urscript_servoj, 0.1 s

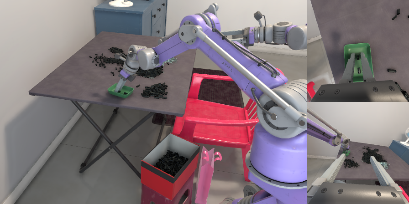R joints 13 10 149 80 49 86, 455 -111 967, 78 58 -24, 61 -79 11, 80. L joints 0 67 118 -15 58 -146, 735 233 680, 41 23 -88, 48 -88 0, 17. Torso joints 286. Camera -298 734 1328, 70 -48 -53, -55 -83 3
servoj([0.2241, 0.1688, 2.5980, 1.4016, 0.8500, 1.4923]) # right
rq_move(0) # right
servoj([0.0026, 1.1737, 2.0566, -0.2702, 1.0142, -2.5518]) # left
rq_move(199) # left
set_torso([0.286])

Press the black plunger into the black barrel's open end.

rq_move(231) # left
